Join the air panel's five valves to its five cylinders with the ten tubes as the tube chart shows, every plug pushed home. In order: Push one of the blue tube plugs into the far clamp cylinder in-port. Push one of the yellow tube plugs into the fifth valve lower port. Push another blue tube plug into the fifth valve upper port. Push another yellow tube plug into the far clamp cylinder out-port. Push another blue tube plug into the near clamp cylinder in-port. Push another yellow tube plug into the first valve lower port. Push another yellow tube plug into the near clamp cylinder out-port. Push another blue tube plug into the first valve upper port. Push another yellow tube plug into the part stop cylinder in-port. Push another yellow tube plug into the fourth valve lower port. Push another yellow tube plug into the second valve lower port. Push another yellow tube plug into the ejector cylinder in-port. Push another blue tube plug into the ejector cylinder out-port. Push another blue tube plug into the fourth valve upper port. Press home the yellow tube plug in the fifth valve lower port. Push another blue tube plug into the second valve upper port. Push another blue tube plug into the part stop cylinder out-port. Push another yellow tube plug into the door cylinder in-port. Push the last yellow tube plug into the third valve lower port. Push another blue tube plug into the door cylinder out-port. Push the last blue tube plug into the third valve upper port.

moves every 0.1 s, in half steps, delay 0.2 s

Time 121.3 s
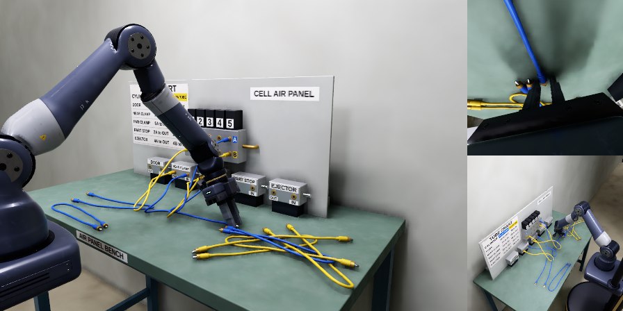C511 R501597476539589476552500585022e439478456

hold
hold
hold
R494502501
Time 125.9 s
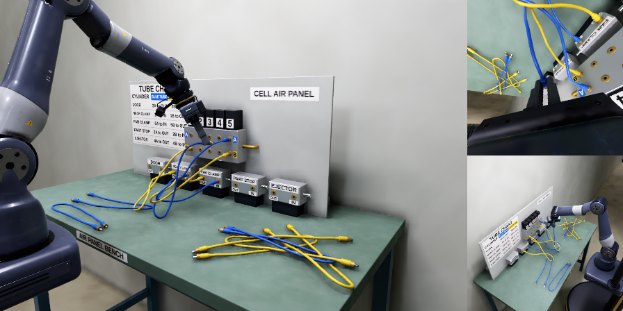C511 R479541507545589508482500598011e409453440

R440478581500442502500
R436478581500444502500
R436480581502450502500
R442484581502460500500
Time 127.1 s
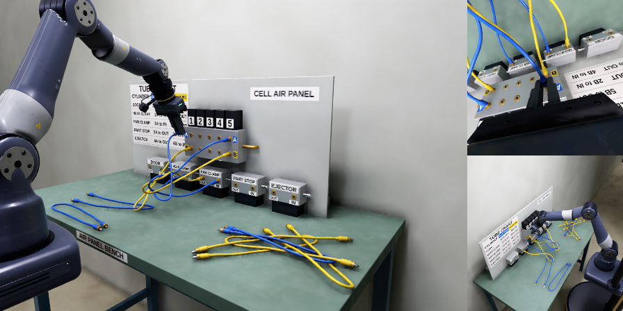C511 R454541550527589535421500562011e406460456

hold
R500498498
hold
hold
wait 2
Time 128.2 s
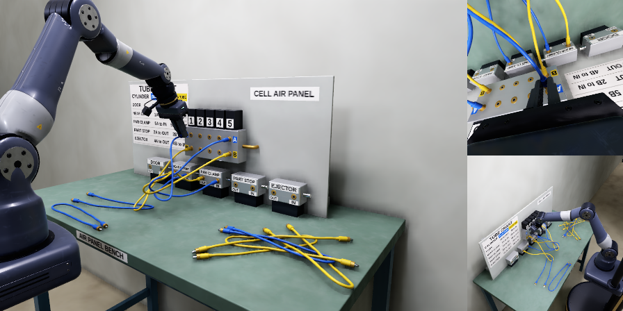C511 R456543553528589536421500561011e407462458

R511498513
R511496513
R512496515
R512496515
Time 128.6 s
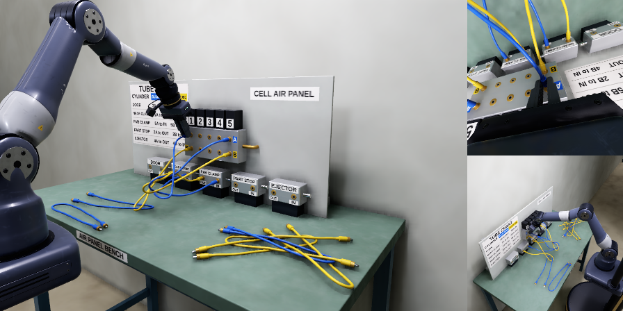C511 R458544555528588537421500561011e409464460

R514496515
hold
hold
hold
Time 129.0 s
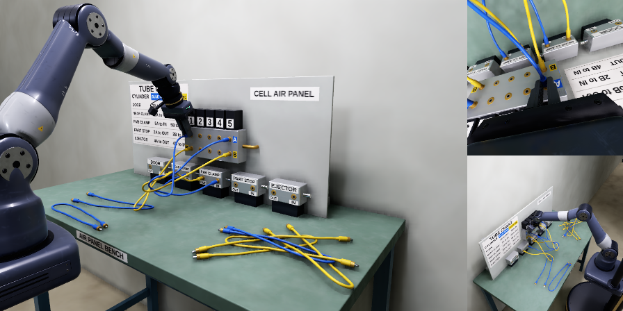C511 R459543557528589536421500561011e410465462

R502498502
R497498494
hold
R497498494
hold
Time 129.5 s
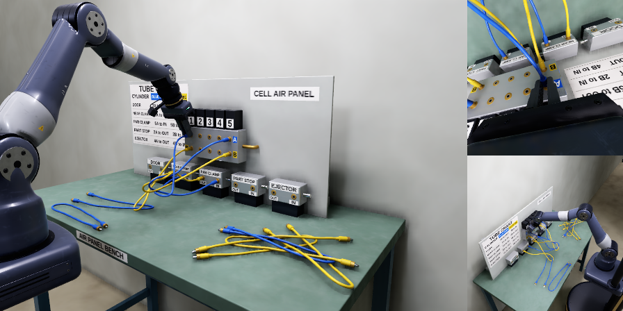C511 R459544557529588538420500561011e409465461

hold
R500498496500500500517
R500496496
R497488494
R495478490
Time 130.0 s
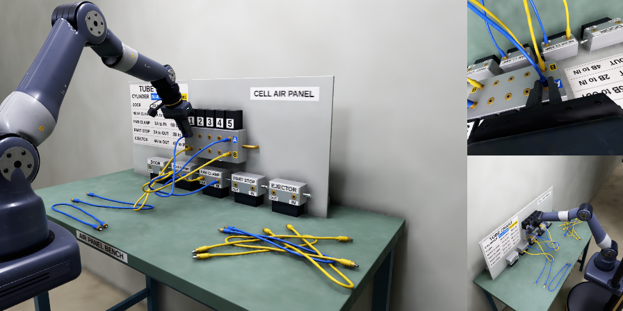C511 R459544557529588538420500561019e409464461

R490464483
R486456479
R486460481
R490470485
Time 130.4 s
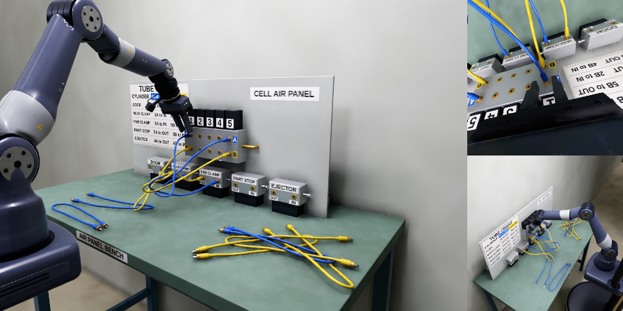C511 R457538554529588538420500561028e408462459

R497484490
hold
hold
hold
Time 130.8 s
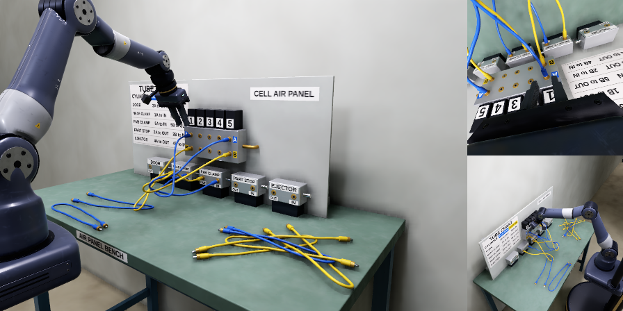C511 R456533552529588538420500561028e406459455

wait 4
R499490494
R497482490
R494470483
R497460472500502500500
R516460458500508500500
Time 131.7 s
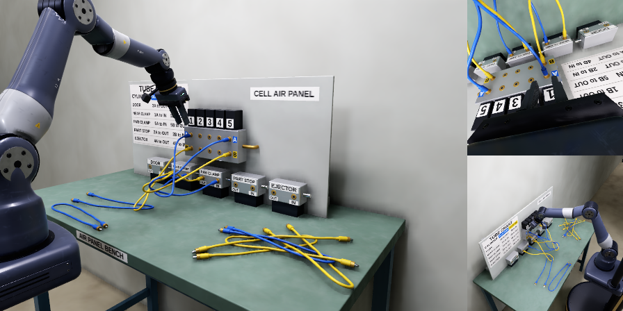C511 R456531552529588538421500561028e406459454

R538466446500512500500
R565486433498518500500
R584504425498522500500
R596518419500524502500
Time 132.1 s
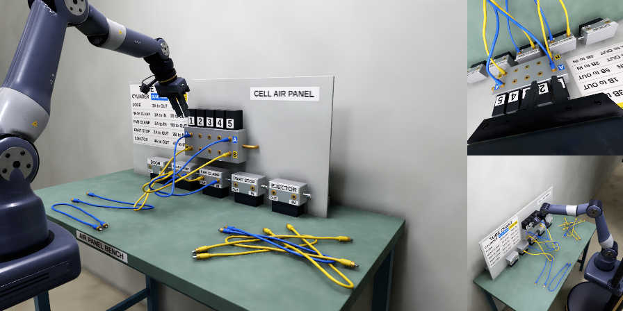C511 R459524544531588536424500565028e404455447

R598528419500524502500
R600534419500526500500
R598536419500526498500
R594538421498524500500
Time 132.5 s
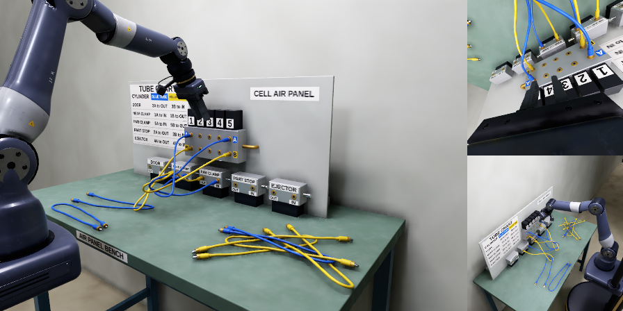C511 R478527527535589530436499577028e410454442

R594540421498524500500
R596542421500524500500
R594544419500524500500
R592544422500524498500
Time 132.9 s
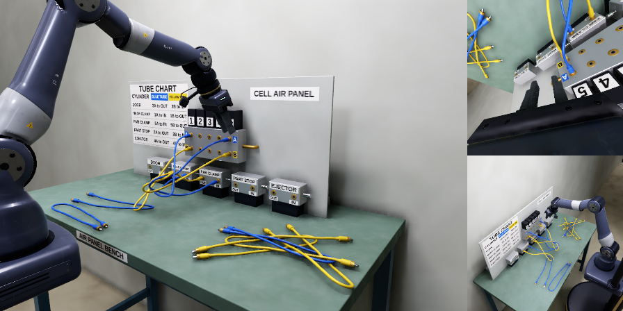C511 R500536510540589523451500587028e419456441

R594546421498526498500
R592546424500524500500
R594550421500524500500
R590548422500524500500
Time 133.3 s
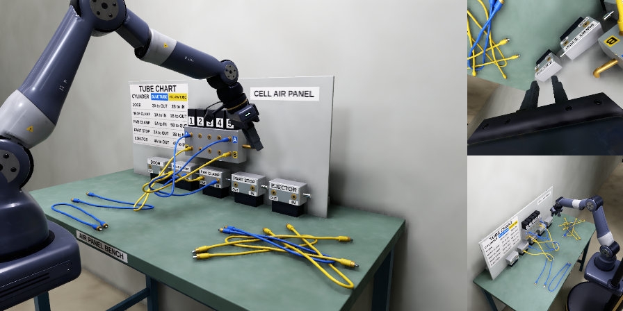C511 R520546493543589515468500595028e430462439

R590550422500524500500
R590552424500522498500
R591556426500518498500
R587560428500514500500
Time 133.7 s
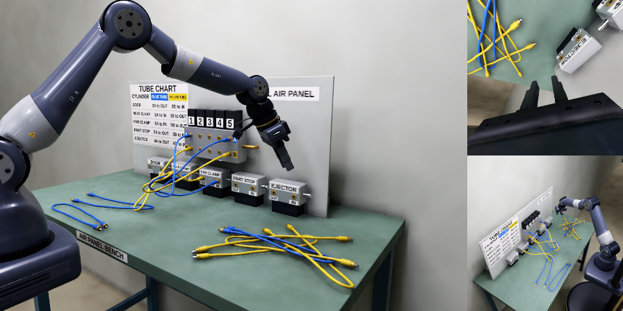C511 R540557476544589507485499599028e444471437

R583562433500510500500
R576568438
R563570447
R548568461500500498500
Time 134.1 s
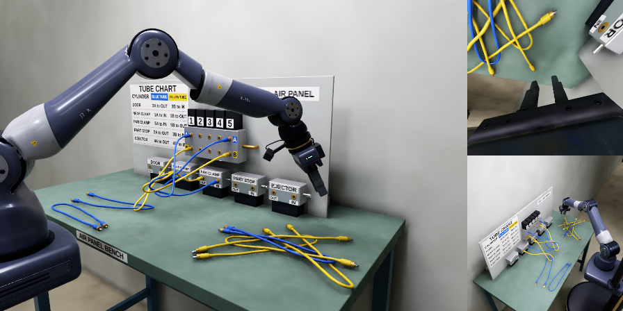C511 R560570460544590502496500600028e459487434

R530558477
R513538489
R502522496
R498508500
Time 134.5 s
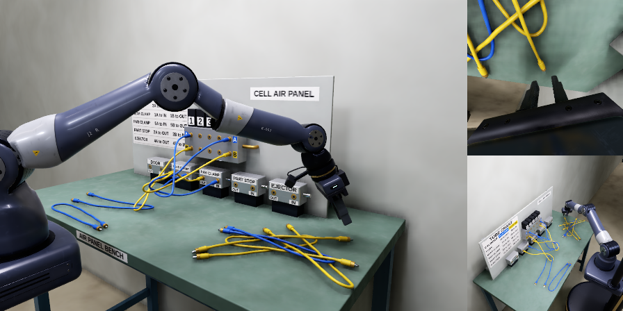C511 R571585451545589501497500600028e468502430

hold
hold
hold
hold
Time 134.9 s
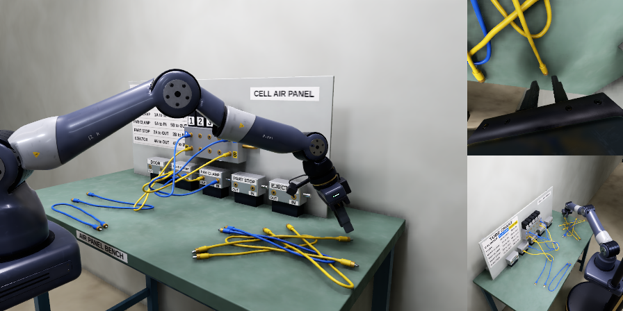C511 R571588451545589501497500600028e469504430

hold
R496498500
hold
R496498500
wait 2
R494504501499498506500
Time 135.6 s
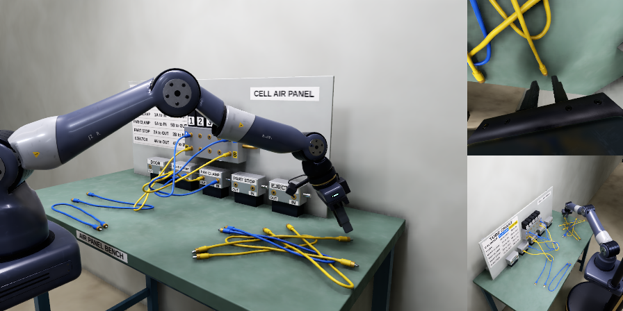C511 R571588451545589502497500600028e468504430

R490510501499496512500
R488520503500496514500
R490524503499498510500
R492524503501498506500
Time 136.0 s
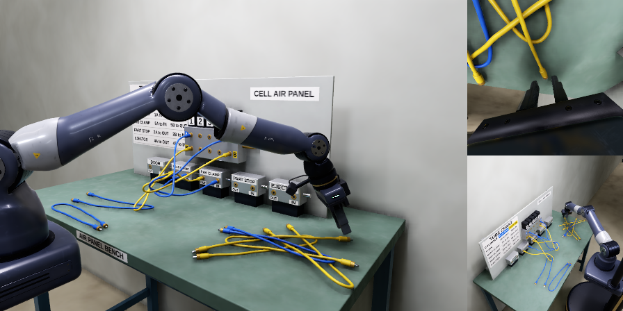C511 R570590451540592502495500600028e469506431

R496516500
R498508496
R498500498
hold
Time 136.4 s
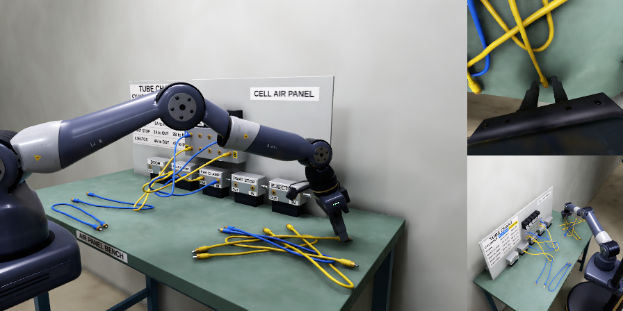C511 R569595452536593502494500600028e471510431

R498498500
R498498498500500500472
hold
hold
R498498500
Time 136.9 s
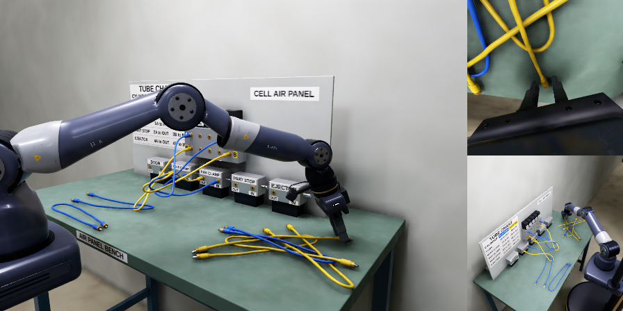C511 R569595452536593502494500600026e471511431

hold
hold
hold
hold
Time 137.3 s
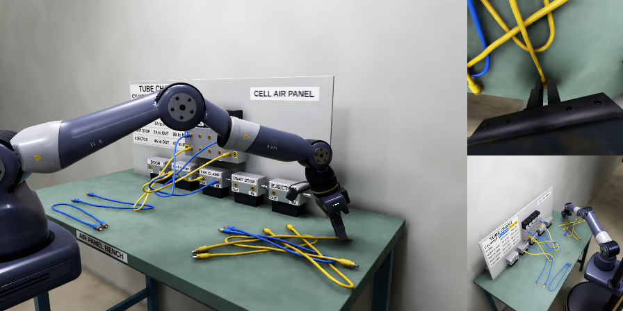C511 R569595452536593502494500600011e471511431

R498486500
R496474500
R490458505500498498500
R481448512500492498500
R461444528500482498500
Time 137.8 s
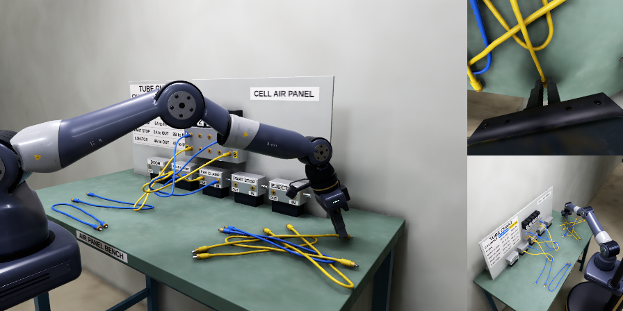C511 R569593452536593502494500600011e470509431

R438450545502474496500
R418460561501466494500
R403472571501460494500
R397478575503458494500
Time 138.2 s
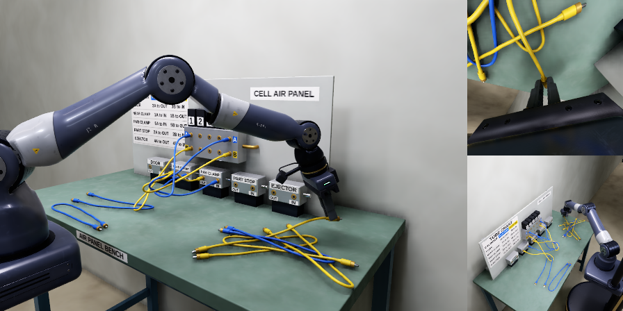C511 R561582458538592507482500598011e464495432

R397478575505456493500
R397480573506456495500
R397480573506458495500
R397480575506460495500
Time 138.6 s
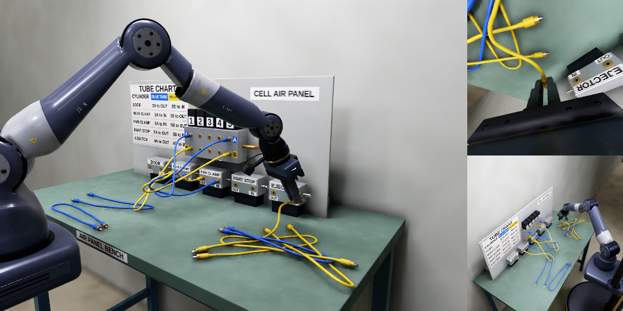C511 R540577475539590521452500588011e451478436

R397480575506462495500
R407486570504470498500
R422494565504480498500
R446510556502490500500
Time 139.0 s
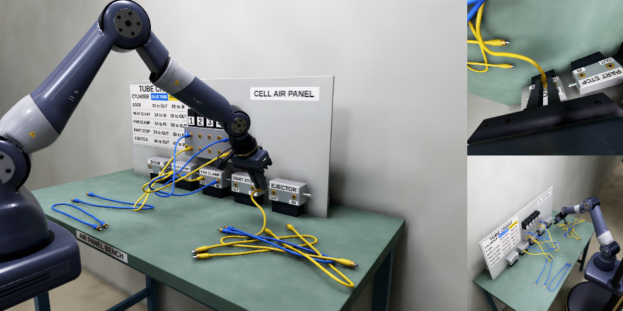C511 R518573491534587535428500569011e440469439

R471524545
R496534535
R511534523
R510526515
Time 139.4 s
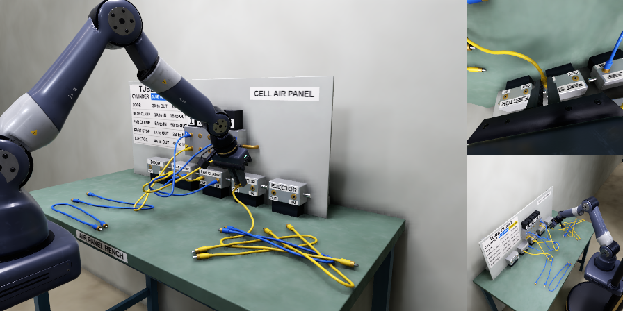C511 R506575504531586539422500562011e436468444

R507516507
R502506502
hold
hold
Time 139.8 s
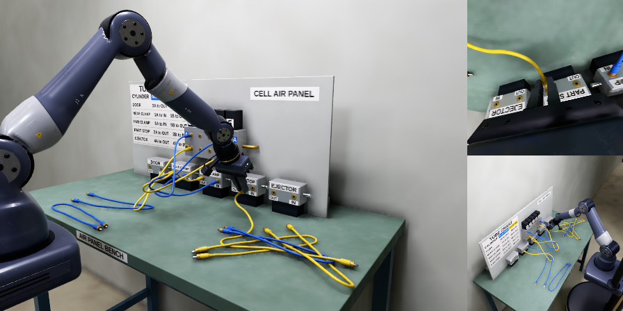C511 R508581508531586539422500562011e439473448

R500498498
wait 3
R502498502498498502500
R505498506494498505500
R509498507489498507500
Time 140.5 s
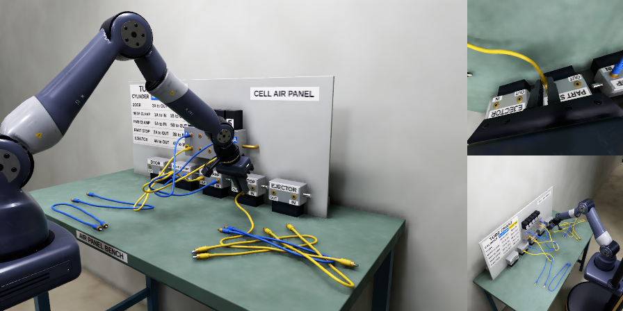C511 R508581508531587539422500562011e439473448

R511496509487498509500
R513496511489498507500
R511496511494500505500
R507498509498500502500
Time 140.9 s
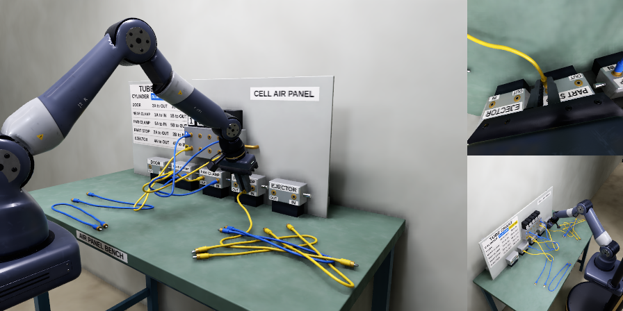C511 R511581511525591533420500561011e441476450

R507498507
hold
R505498506
hold
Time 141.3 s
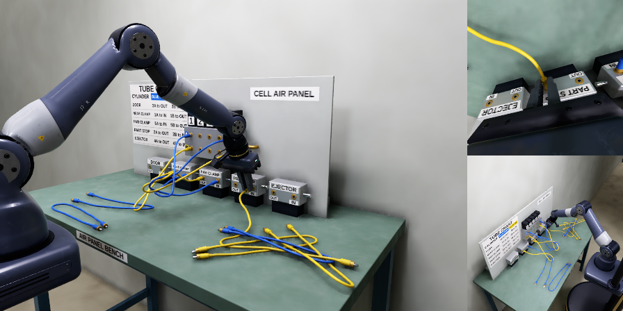C511 R512581512523592531420500560011e443479452

hold
hold
R507498507
R511496513
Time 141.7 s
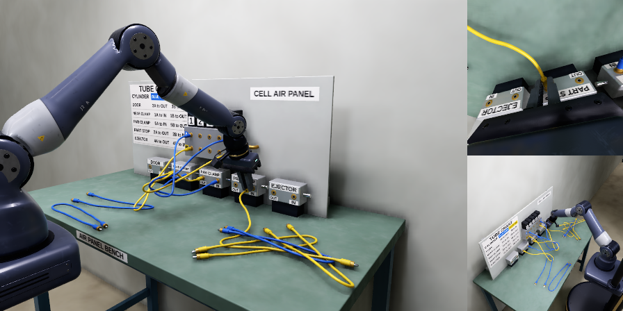C511 R512581512523592531420500560011e443479452

R514496517
R516496518
R511496513
hold
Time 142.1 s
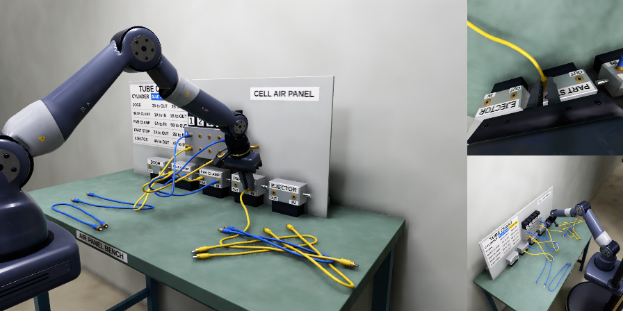C511 R513581513522593530420500560011e443480453

hold
R507496509
R504496504
R500496500
R498496496
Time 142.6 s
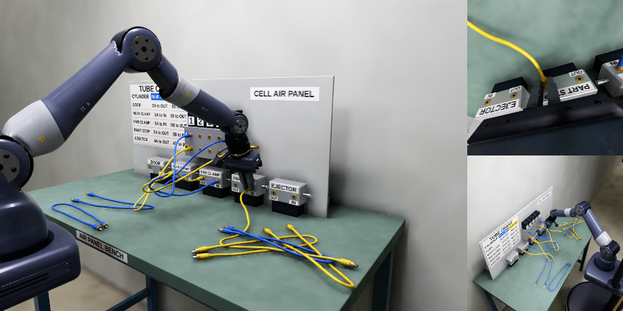C511 R513581513522593530420500560011e443480453

hold
R498496496
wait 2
R498498498500500500517
R498496498
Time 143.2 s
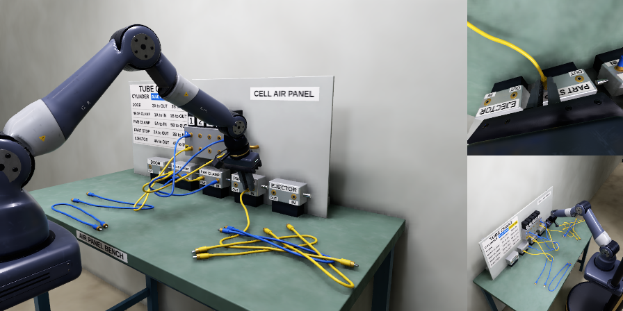C511 R513581513524592531420500560011e443479452

R497488494
R493478491
R488464485
R486456481
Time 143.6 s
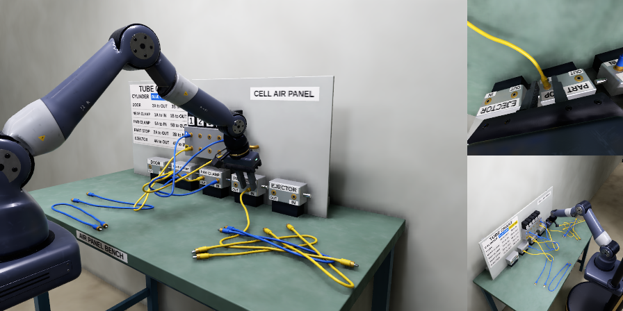C511 R512580513524592531420500560028e442478452

R488462481
R491472487
R495484492
hold
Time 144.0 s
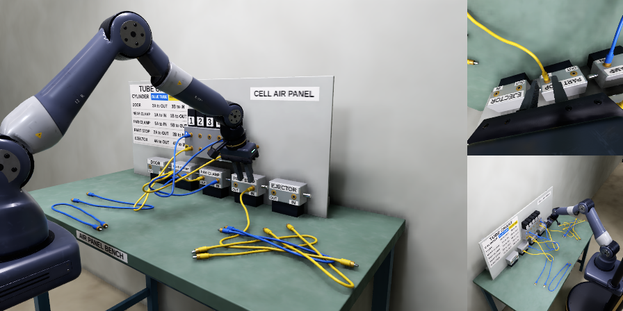C511 R510572509524592532420500560028e439472448

hold
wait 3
R500500498
hold
hold
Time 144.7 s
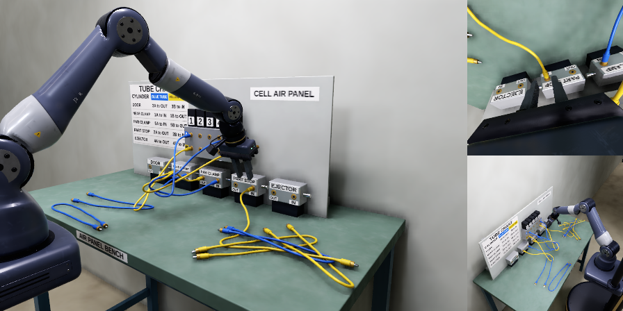C511 R509570509524592531420500560028e438471447

hold
R495490494
R493482491
R490468483500498500500
R489460477500494500500
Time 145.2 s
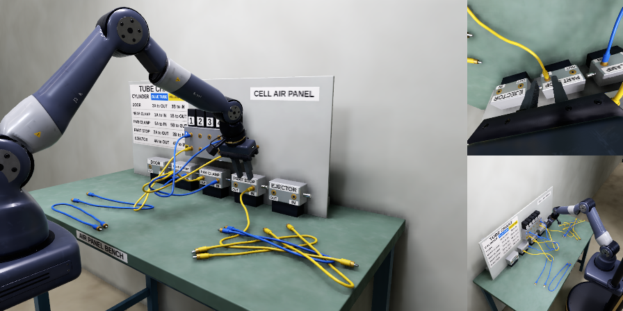C511 R509570508524592531420500560028e437471447

R495460468502484500500
R502468460502472500500
R513486450502460500500
R518502444504450500500
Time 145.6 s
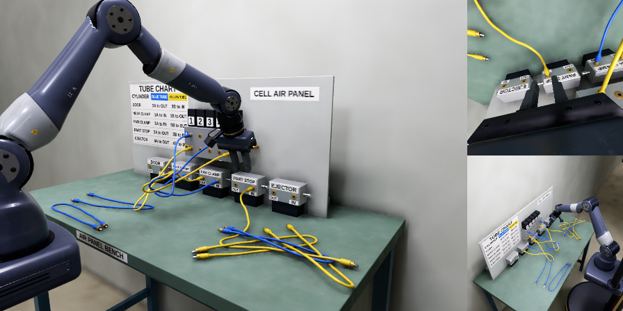C511 R508563504522592533417500556028e434466443

R524518441504444500500
R524524441504442500500
R524530439504442500500
R526530439504442500500
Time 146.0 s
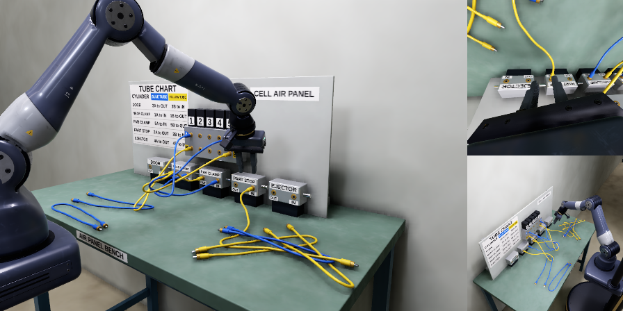C511 R511562492510591541403500524028e440467436

R525534437504442500500
R525540435504446500500
R524548439504456500500
R524558443502468500500
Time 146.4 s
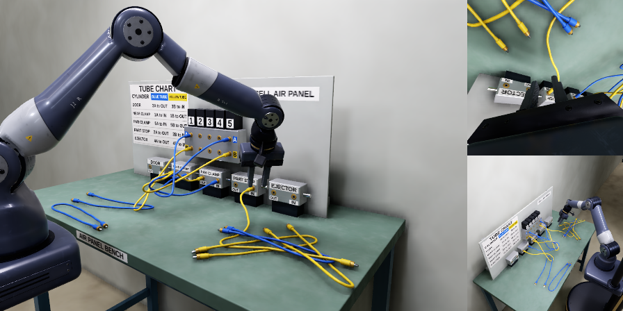C511 R517570479491590543402500480028e452476430

R519560456500482500500
R511556471500492500500
R504542483
R501526494
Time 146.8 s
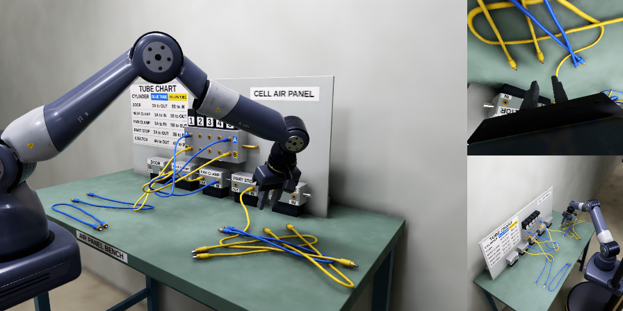C511 R522582467480589541410500456028e462488426

hold
R498502500
hold
hold
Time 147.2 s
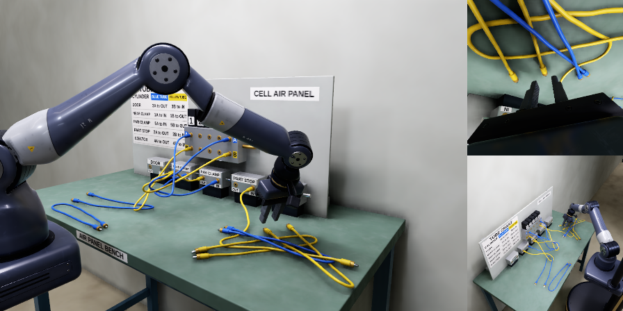C511 R523588465479589541411500455028e464492426

R498508498498502498500
R498518496496504498500
R496528496496506498500
R496532496496506498500
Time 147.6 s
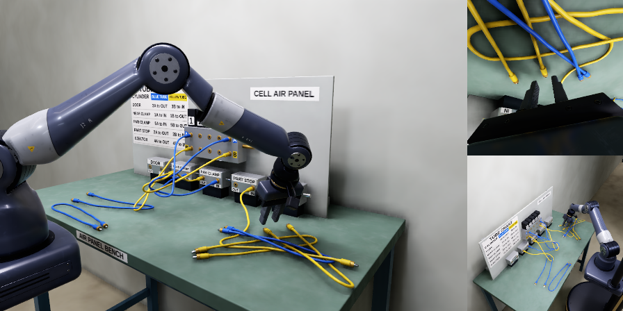C511 R523590465481590540410500456028e464492426

R498528498
R498520500
R498510500500500498500
hold
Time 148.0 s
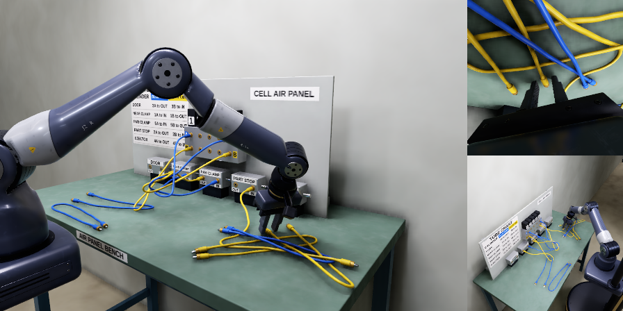C511 R523596464482591538409499459028e465494427

hold
R498498498500500500472
hold
hold
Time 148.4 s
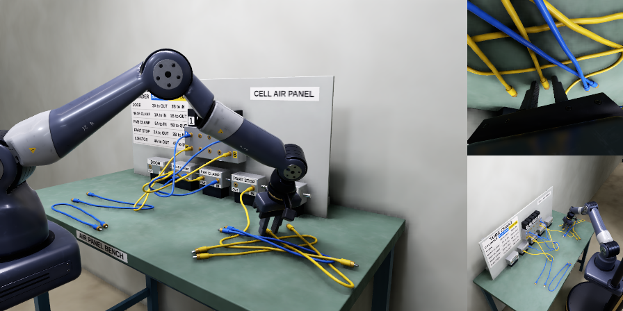C511 R523597465483591538409500459028e465495427

hold
hold
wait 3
R500486500
R498474500
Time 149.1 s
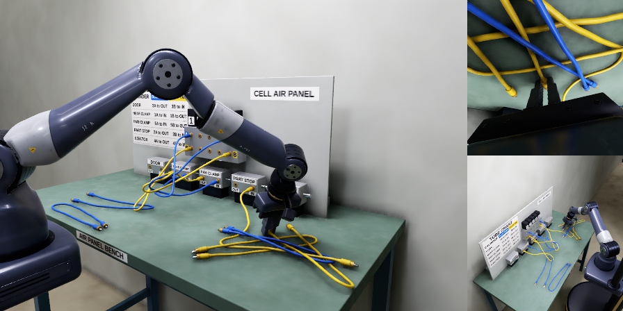C511 R523597464483591538409500459012e465495427

R488458499500502500500
R474446497500506500500
R451440495500510500500
R427446496500516502500
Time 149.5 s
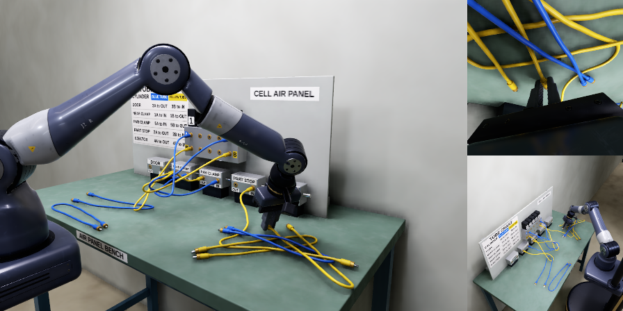C511 R522592465483591538408500460012e463491427

R403458494502522502500
R385464492502526500500
R378470491500526500500
R376472489500526502500
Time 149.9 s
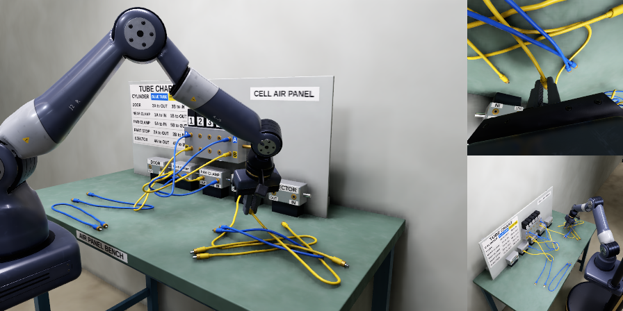C511 R507581464488590541404500471012e451474425

R378474489502526502500
R376474489502526502500
R376476491500526502500
R378482491500524502500
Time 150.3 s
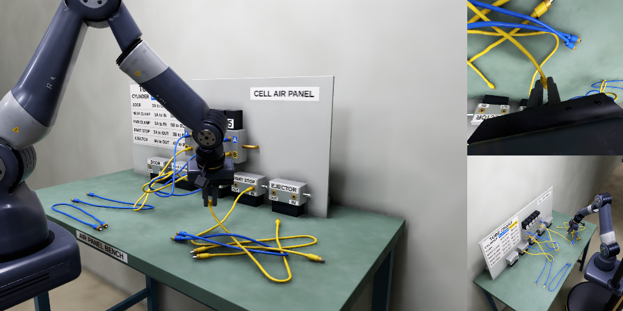C511 R481575462497590544400501491012e431457422

R380494491500520502500
R391504494500516502500
R418506507500514500500
R450498523500512500500
